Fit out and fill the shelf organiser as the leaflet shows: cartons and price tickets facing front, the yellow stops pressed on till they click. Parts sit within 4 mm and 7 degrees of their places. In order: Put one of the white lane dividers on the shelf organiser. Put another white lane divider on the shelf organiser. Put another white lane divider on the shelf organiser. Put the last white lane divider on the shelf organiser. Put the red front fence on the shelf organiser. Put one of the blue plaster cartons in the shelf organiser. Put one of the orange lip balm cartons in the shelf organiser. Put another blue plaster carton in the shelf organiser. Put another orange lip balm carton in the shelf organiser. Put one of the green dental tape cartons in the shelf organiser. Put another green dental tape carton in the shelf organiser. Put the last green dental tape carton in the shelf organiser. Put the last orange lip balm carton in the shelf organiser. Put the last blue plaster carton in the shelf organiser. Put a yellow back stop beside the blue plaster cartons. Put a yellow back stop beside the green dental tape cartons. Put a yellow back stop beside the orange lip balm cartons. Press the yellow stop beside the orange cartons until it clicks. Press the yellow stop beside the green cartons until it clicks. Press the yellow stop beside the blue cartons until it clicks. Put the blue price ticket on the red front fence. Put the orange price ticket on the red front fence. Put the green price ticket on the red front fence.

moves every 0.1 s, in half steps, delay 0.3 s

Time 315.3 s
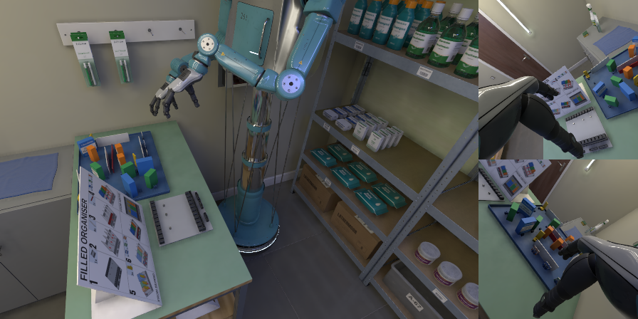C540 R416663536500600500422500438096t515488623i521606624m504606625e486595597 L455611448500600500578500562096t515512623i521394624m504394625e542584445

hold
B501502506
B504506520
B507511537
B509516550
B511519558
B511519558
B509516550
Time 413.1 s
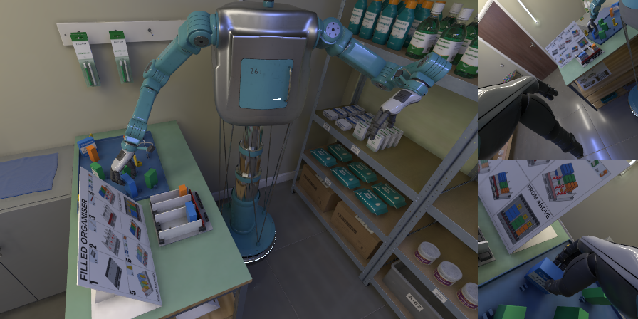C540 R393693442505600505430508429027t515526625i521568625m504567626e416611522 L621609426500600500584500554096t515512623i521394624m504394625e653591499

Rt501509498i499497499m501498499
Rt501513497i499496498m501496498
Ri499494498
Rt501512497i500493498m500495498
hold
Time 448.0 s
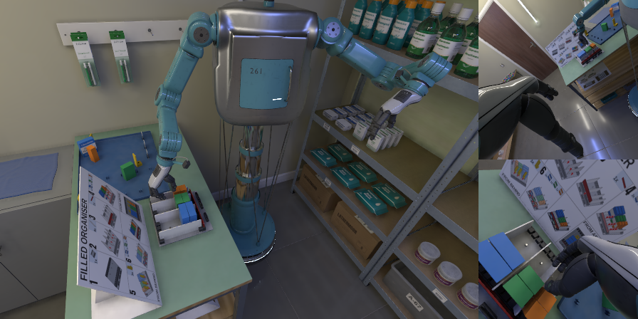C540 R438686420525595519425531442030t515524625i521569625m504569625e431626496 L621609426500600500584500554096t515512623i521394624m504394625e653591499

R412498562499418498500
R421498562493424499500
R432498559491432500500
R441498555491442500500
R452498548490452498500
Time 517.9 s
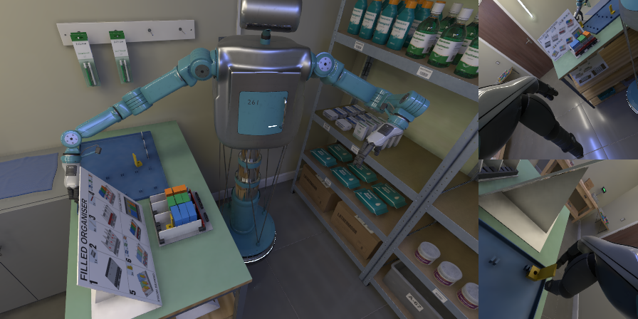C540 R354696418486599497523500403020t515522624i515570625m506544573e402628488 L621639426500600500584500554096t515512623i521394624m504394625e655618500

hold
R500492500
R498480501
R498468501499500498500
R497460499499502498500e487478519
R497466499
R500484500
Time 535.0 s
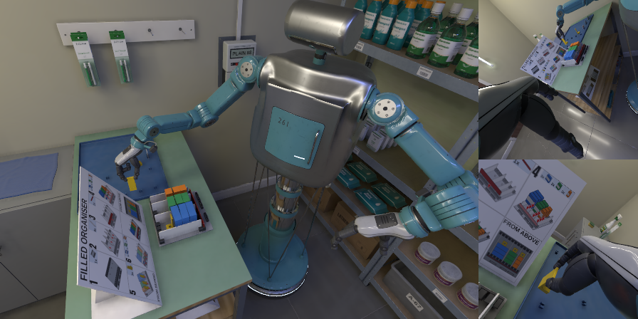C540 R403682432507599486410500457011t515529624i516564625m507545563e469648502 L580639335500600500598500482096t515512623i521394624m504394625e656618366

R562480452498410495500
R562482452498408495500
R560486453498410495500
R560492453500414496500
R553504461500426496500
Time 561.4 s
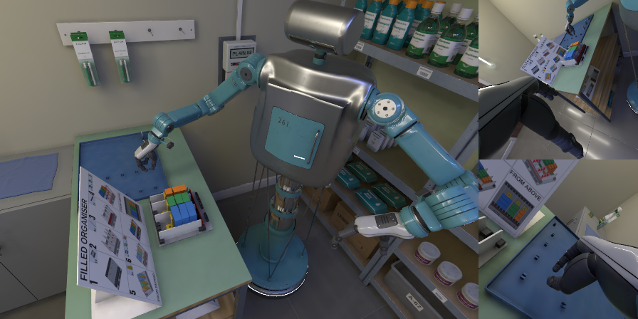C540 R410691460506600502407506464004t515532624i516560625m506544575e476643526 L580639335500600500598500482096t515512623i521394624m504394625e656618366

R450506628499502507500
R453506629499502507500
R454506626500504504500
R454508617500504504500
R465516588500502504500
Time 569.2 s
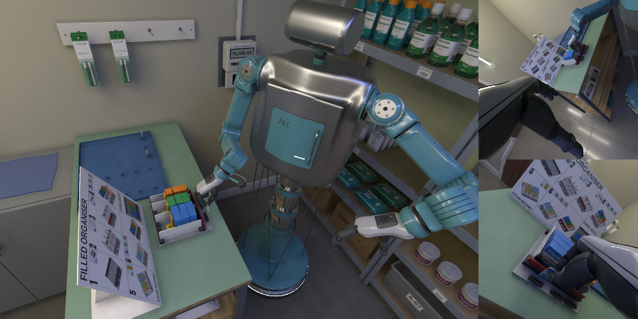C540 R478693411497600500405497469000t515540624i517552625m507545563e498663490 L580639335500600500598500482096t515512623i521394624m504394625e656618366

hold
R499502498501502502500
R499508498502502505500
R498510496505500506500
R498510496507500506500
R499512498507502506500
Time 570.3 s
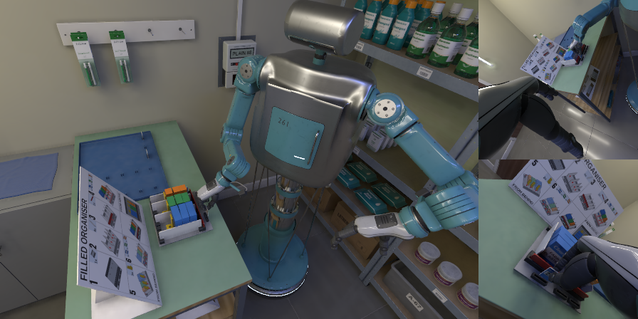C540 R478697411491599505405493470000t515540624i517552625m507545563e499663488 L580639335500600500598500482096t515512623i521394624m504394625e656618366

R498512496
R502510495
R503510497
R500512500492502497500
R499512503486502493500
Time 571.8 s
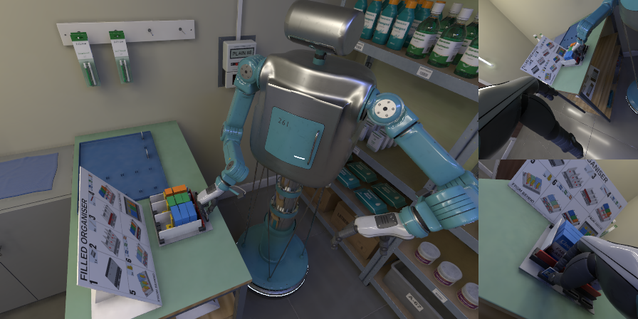C540 R477704410492600497405491471000t515540624i517552625m507545563e499663492 L580639335500600500598500482096t515512623i521394624m504394625e656618366

Rt500498500i500502500
hold
hold
Rt500499500i499503500m500499504
R500490500i499503500
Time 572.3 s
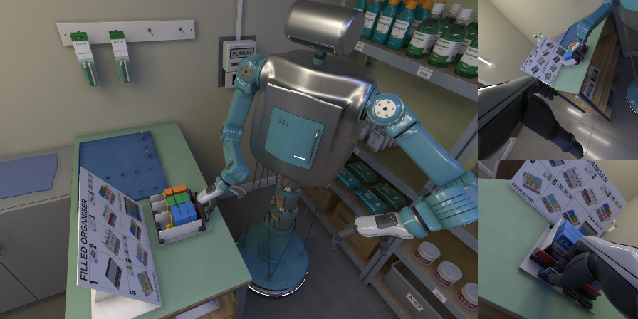C540 R477704410492600497405491471000t515538624i517554625m507545563e499663492 L580639335500600500598500482096t515512623i521394624m504394625e656618366

R500472500t500499500i499503500m500498505
R493446508m500500506
R481420517e475494503
R458420539501500497500t501499500m499501505e459488521
R428440565502500495500m499500502e449480552
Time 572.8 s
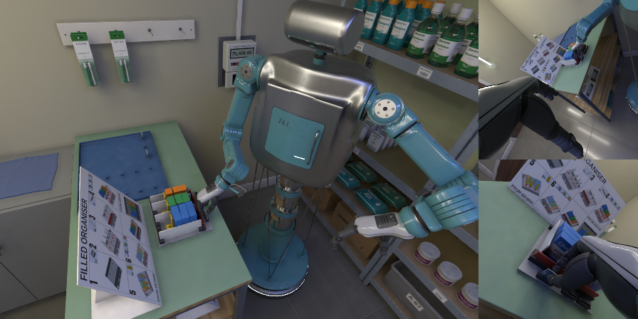C540 R477701410492600497405491471000t515536624i516557625m507543567e499663492 L580639335500600500598500482096t515512623i521394624m504394625e656618366

R412466586504498494500m500500502e446472579
R404488594504498494500m500500501e451464595
R403504596e458456602
R405510596501500497500e465446603
R406512597501500497500
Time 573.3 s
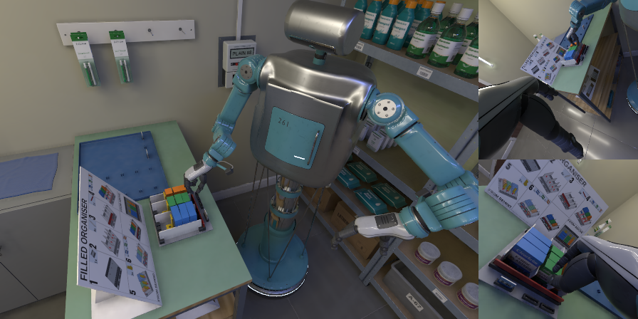C540 R463685424495600498405494471001t515535624i516558625m506544573e489659503 L580639335500600500598500482096t515512623i521394624m504394625e656618366

R407512599501500497500
R409512600
R409512600502500499500
R412512601
R413512603500500500500
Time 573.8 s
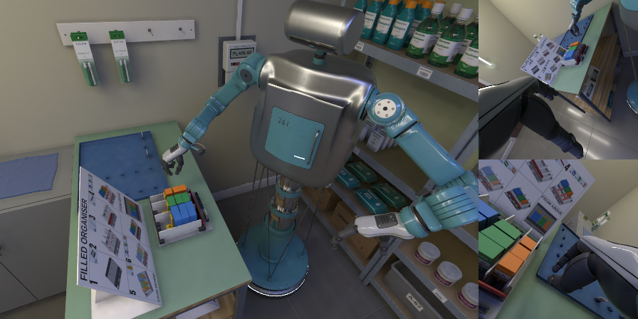C540 R438687450499600499405498470001t516535624i516558625m506544574e480644530 L580639335500600500598500482096t515512623i521394624m504394625e656618366

R413512605
R413512605499500503500e495454533
R417514603e491456524
R421516602500500504500e487462515
R435518584
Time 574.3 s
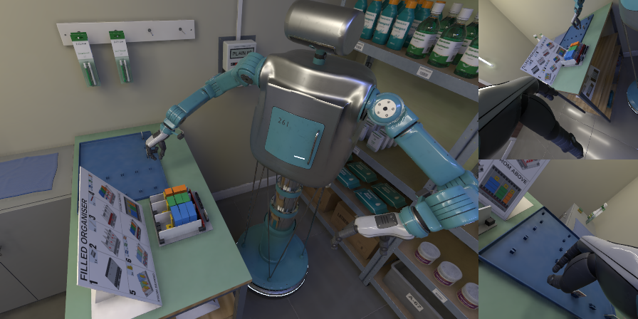C540 R414690478500600499405500469001t516535624i516558625m506544574e480629545 L580639335500600500598500482096t515512623i521394624m504394625e656618366

R456524559
R477520532501500502500
R492510512
hold
hold
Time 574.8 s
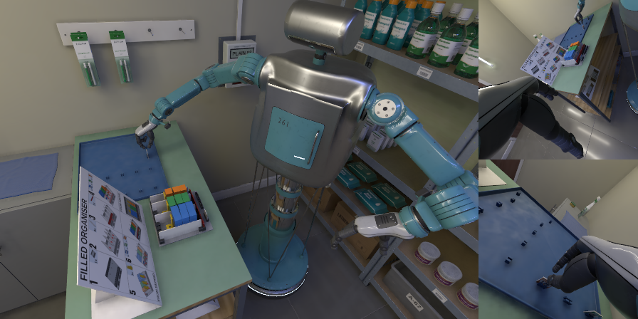C540 R396695502498600499405497469001t516535624i516558625m506544574e476620548 L580639335500600500598500482096t515512623i521394624m504394625e656618366

hold
hold
R500520500500498500500t500497500i500503500
R499538498501496502500
R500542500
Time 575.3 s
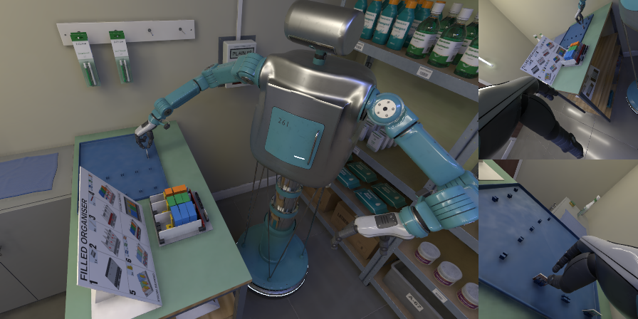C540 R395696503497600499405497469001t516535624i516558625m506544574e475620548 L580639335500600500598500482096t515512623i521394624m504394625e656618366

R500536500
R500522500
hold
hold
hold
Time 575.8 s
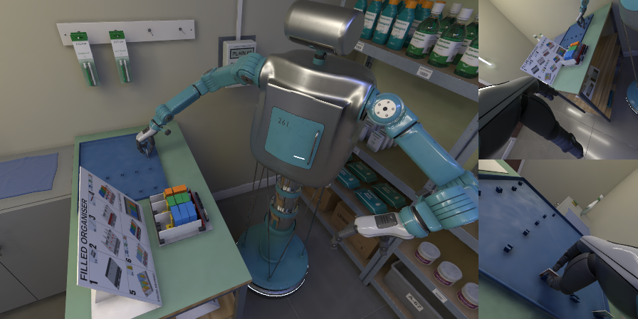C540 R395705503496600499406496467005t515532624i516561625m506544574e475624545 L580639335500600500598500482096t515512623i521394624m504394625e656618366

Rt500503501i500497501
hold
Rt500504500i500495500
Rt500505500i501493500
Rt500505500i501493500
Rt500504500i501494499
Rt499505500
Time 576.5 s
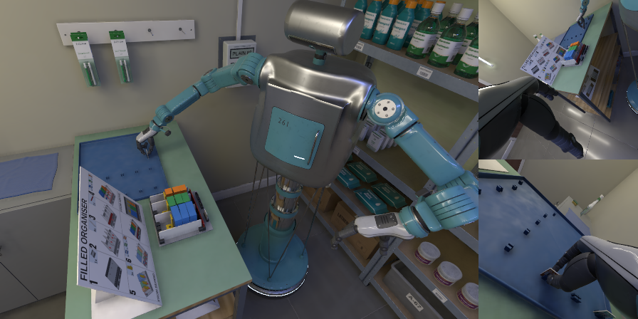C540 R395705503496600499406496467001t516535625i516558626m506544574e475625545 L580639335500600500598500482096t515512623i521394624m504394625e656618366

Rt500503499i501496499
Rt500507498i501493498m500500498
Rt501510496i502488496m500500497
Ri502488495m500500497
R500490500t501511496i502487495m500500497
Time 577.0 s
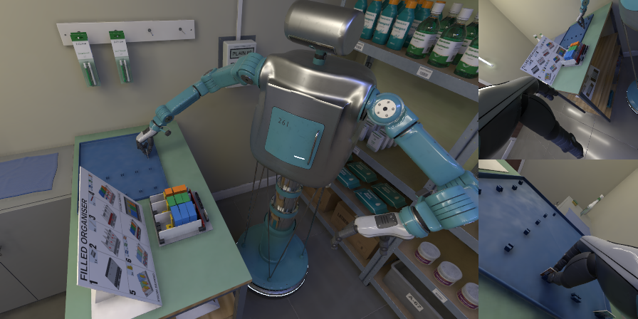C540 R395705503496600499406496467000t515539625i517553626m506544574e475625545 L580639335500600500598500482096t515512623i521394624m504394625e656618366

R502470499i501488496m500500497
R518456485499500498500m500500497
R544452461500500496500m500500497
R567458439502500495500
R583470425502500495500i502490497m500500497
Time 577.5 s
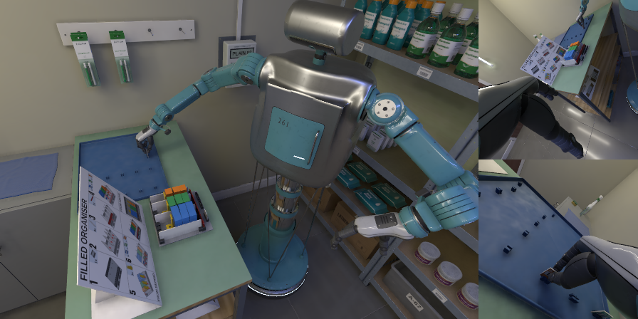C540 R395702503496600499406496467000t515540624i517551626m506544570e475623546 L580639335500600500598500482096t515512623i521394624m504394625e656618366

R592484417e525530497
R595492413501500497500t502513496m500500497e519534489
R595494413501500497500
R597494414
R597494414499500498500m500501498
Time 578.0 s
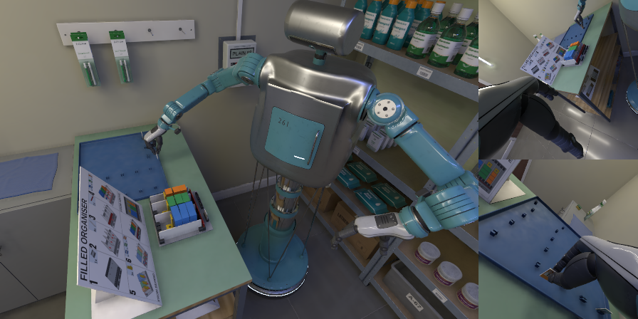C540 R413693487500600500405500468000t515539625i517551625m506544566e483627549 L580639335500600500598500482096t515512623i521394624m504394625e656618366

R595494413
R595494413500500500500e511556447
R597494414498500501500e518558437
R596498415499500503500e528562430
R591502420499500503500e534560425
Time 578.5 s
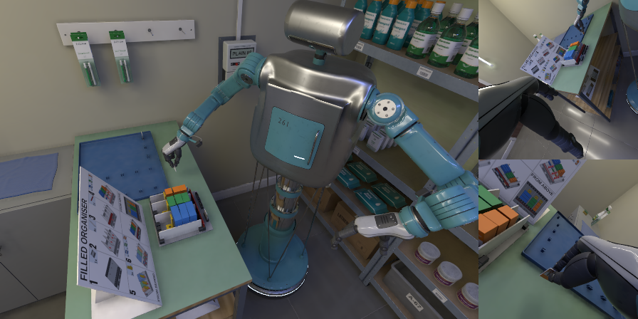C540 R439691463500600500405501468000t515540624i518551626m506545563e487640540 L580639335500600500598500482096t515512623i521394624m504394625e656618366

R575510433497500503500e535546436
R552522455e530530460
R529524476e519514478
R511514491
hold
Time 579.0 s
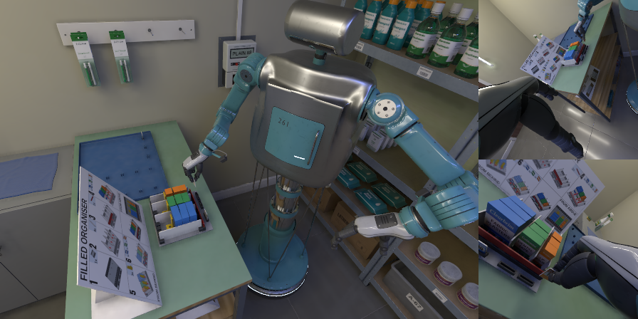C540 R463691442497600499405497469000t515540624i518551626m506545562e494655522 L580639335500600500598500482096t515512623i521394624m504394625e656618366

Rt503511496
hold
hold
R500502500501500502500
R499508498504502505500
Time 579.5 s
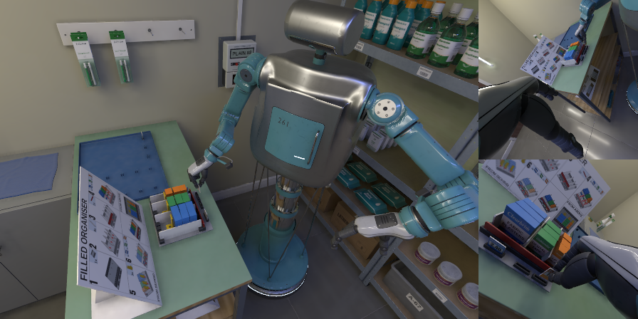C540 R466694438497600499405497469000t515540624i518551626m506545562e497657520 L580639335500600500598500482096t515512623i521394624m504394625e656618366

R498512496505504506500
R497510497505504506500
R497510499505502506500
R499512498505502506500
R498512496505502506500
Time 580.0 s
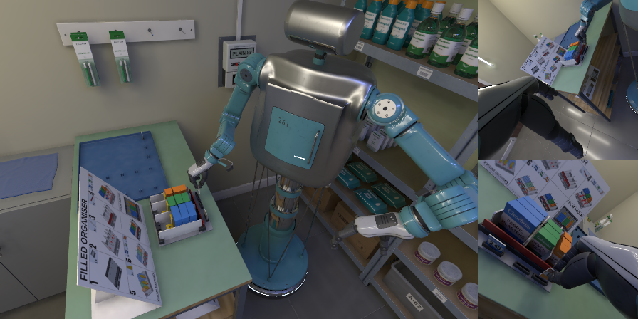C540 R466696438495600501405495470000t516540624i518551626m506545562e498658518 L580639335500600500598500482096t515512623i521394624m504394625e656618366

R498512496507502506500
R499510498504504505500
R499510498504504505500
R501512497
R500512496503500501500
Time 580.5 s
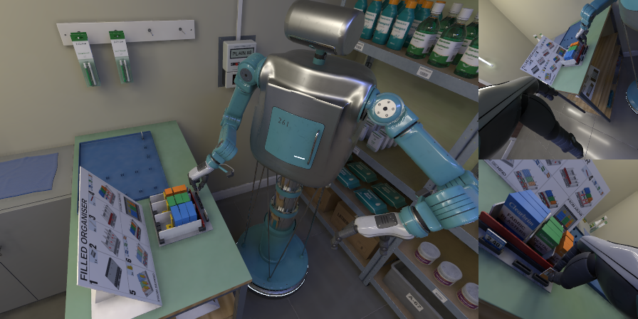C540 R465699438489599507405491471000t516540624i518551626m506545562e499660515 L580639335500600500598500482096t515512623i521394624m504394625e656618366

R501510497500500500500
R500510500492500497500
R499510503487500495500
R496510506484500494500
R497510508484500494500
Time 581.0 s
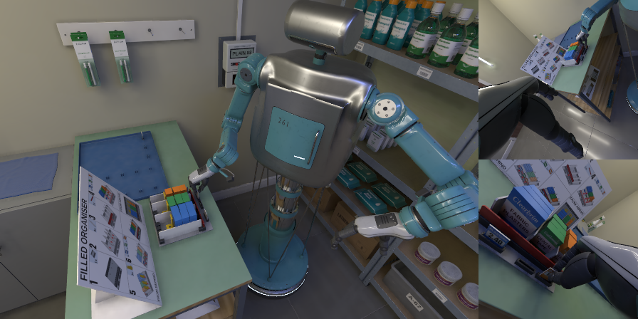C540 R465702437487599509404490473000t516540624i518551626m506545562e500660513 L580639335500600500598500482096t515512623i521394624m504394625e656618366

R498506505489500494500
R499502503
Rt504512496
hold
Rt503511496
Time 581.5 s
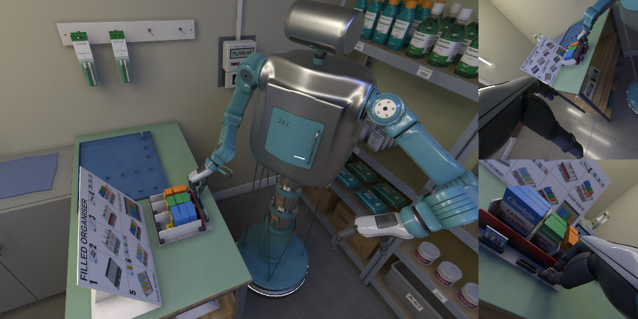C540 R465704438492600497404491474000t516540624i518551626m506545562e500658519 L580639335500600500598500482096t515512623i521394624m504394625e656618366

Rt501505498i500495498
Rt499500500i500501500
Rt500499500
Rt500498500i500501500
Rt500498500i500502500
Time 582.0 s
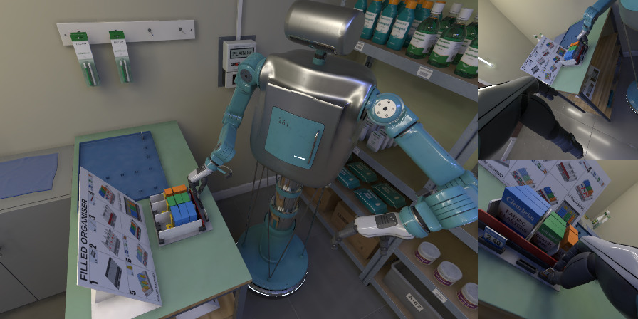C540 R465704438492600496404492474000t516539624i517551626m506545562e500658520 L580639335500600500598500482096t515512623i521394624m504394625e656618366

Rt501497500i500503500
Rt500496500i499506500m500500502
Rt500497500m500499507
Rt499499500m500499505
Ri499501500m500499507
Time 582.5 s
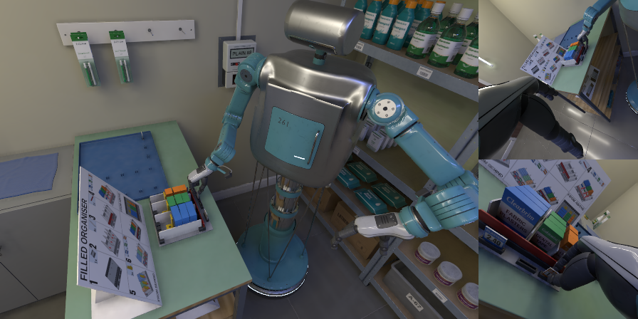C540 R465704438492600496404492474000t516537625i517554626m506545562e500658520 L580639335500600500598500482096t515512623i521394624m504394625e656618366

R500490500m500501504
R500472500m500501504
R490448507502500499500m500500502e477494504
R474424516503500497500m500500502
R446426535505498491500
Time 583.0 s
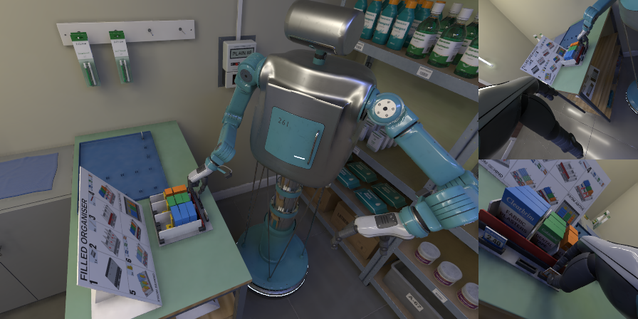C540 R465703438492600496404492474002t515534625i516559626m506544570e500658520 L580639335500600500598500482096t515512623i521394624m504394625e656618366

R414446558508498488500m500500502
R397472573508498488500
R393490579508498488500e449440556
R395500584508498490500e457438556
R397506588507498492500e469442549
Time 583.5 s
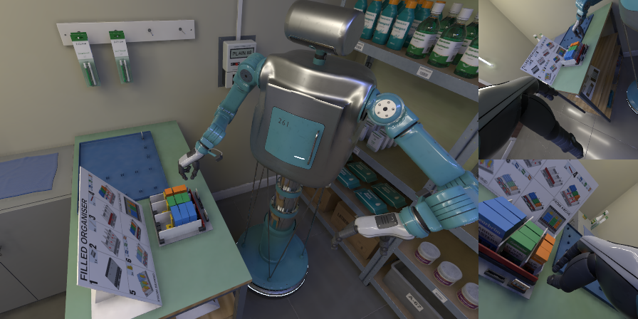C540 R454687446498600500404498473002t515534625i516559626m506544573e490653524 L580639335500600500598500482096t515512623i521394624m504394625e656618366

R401508591508498494500
R404508594506498495500
R408510597505500498500
R411510599506500499500
R415510604506498504500
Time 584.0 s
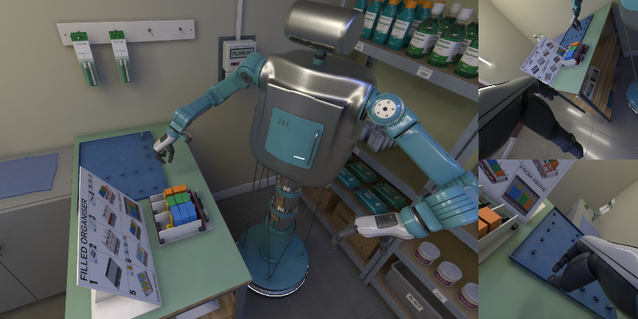C540 R427687469507599507405509471002t515534625i516559626m506544574e480637538 L580639335500600500598500482096t515512623i521394624m504394625e656618366

R419510607505498506500
R422510610505498506500
R427510612505498506500e490472511
R431508614504498509500e491476509
R434508615503498512500e490484502
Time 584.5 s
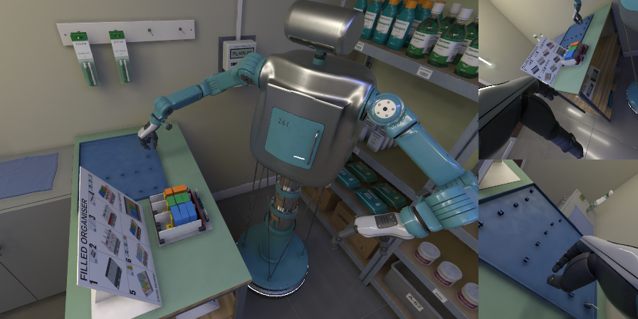C540 R403690497507599512405510470002t515534625i516559626m506544574e478629545 L580639335500600500598500482096t515512623i521394624m504394625e656618366

R440510615502500514500e488490497
R447514612503500516500
R460518591502498514500
R474522558
R488518527502500504500
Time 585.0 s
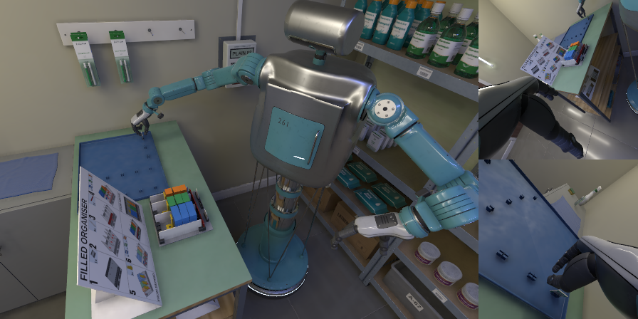C540 R385692528499599514405503469002t515534625i516559626m506544574e475623546 L580639335500600500598500482096t515512623i521394624m504394625e656618366

R495508509
R501504502
hold
hold
R500504500
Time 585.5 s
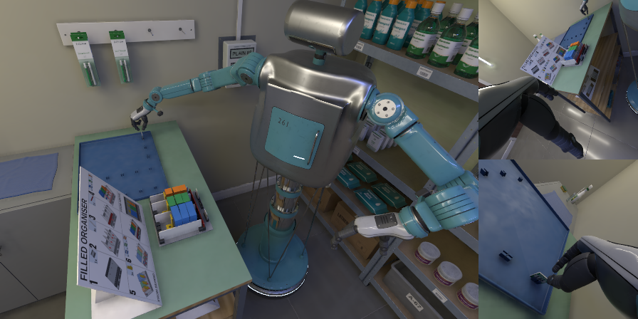C540 R378696542492599515405497469002t515534625i516559626m506544574e471625542 L580639335500600500598500482096t515512623i521394624m504394625e656618366

R500520500501498502500t500498500i500502500
R500536500501496502500
R499540498
R499536498
R500522500
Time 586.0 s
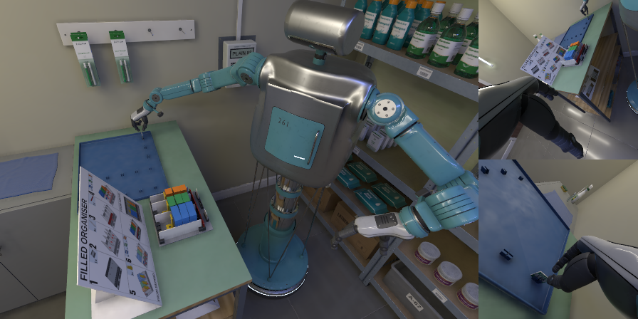C540 R378698542491598516405497468003t515534625i516559626m506544574e471626541 L580639335500600500598500482096t515512623i521394624m504394625e656618366

hold
hold
Rt500504500i500496500
Rt500506500i500494500
Rt500506500
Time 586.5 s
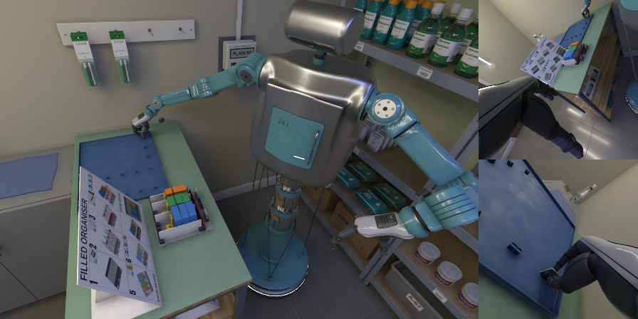C540 R378705542491598516406496467005t515532625i516561626m506544574e469630535 L580639335500600500598500482096t515512623i521394624m504394625e656618366

Rt500506500i501493500
Rt500505500
Rt500503500
Rt501505498i501495498m500499499
Rt501508496i502491496m500500497
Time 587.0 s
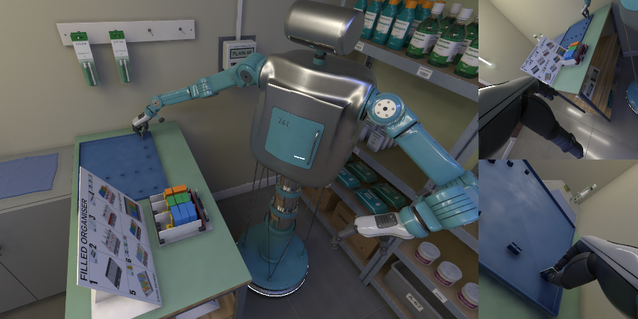C540 R378705542491598516406496467000t515539625i516554626m506544574e469630535 L580639335500600500598500482096t515512623i521394624m504394625e656618366

Rt501510496i502489496
R500498500m500500497
R500482500t501510497m500500497
R501464497m500500497
R513454481499500498500m500500497
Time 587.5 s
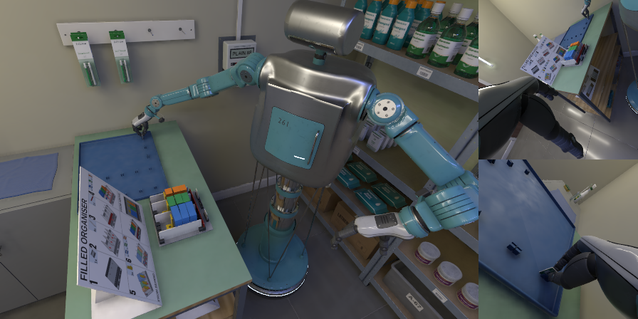C540 R378705542491598516406496467000t515540624i517552625m506544572e469630535 L580639335500600500598500482096t515512623i521394624m504394625e656618366

R527456457500500496500
R543464430499500494500m500500497
R557472408499502492500
R570482396499502492500
R573488390499502492500m500500497
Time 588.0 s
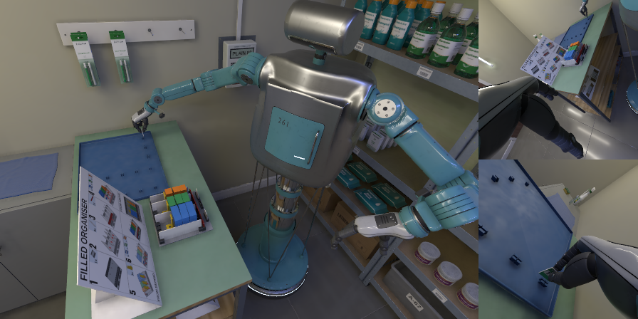C540 R382695536493598516406498467000t515540624i517552626m506544568e474624544 L580639335500600500598500482096t515512623i521394624m504394625e656618366

R575490389499502492500
R576490391499500492500
R579492392499500494500
R579492394
R580490396498500496500
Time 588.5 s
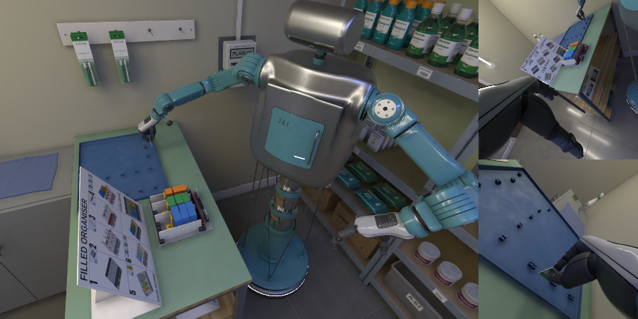C540 R401691508499599516405504468000t515540624i517552626m506544564e482627549 L580639335500600500598500482096t515512623i521394624m504394625e656618366

R582490395
R585492396e490532463
R586492398500500500500
R587490401
R588490403499500503500
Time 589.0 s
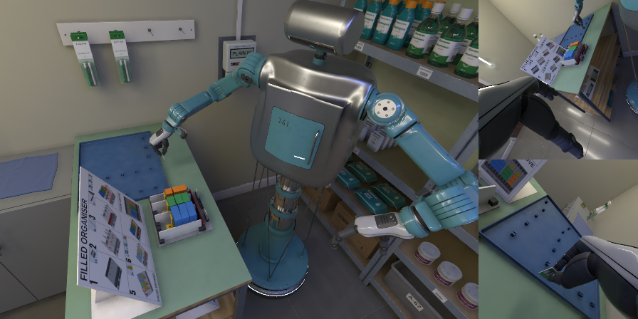C540 R423689479501599515405506468000t515540624i517552626m506544563e484636543 L580639335500600500598500482096t515512623i521394624m504394625e656618366

R590490402
R592492403500500504500
R592494403501500506500
R593500405501498506500
R592514412501498506500e534538410
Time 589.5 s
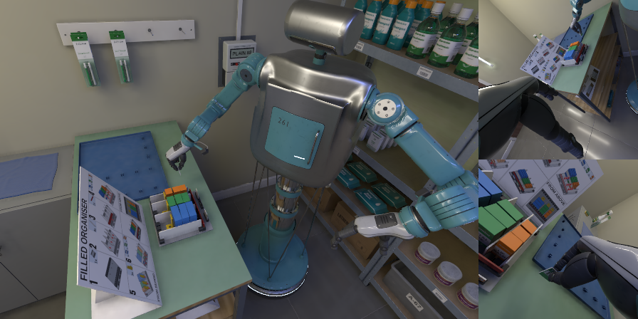C540 R446686452499599515405504469000t515540624i517552626m506544563e483648526 L580639335500600500598500482096t515512623i521394624m504394625e656618366

R584528423499500507500e538530424
R557540446t502510496m500501499
R531544471499498503500
R513530490
hold
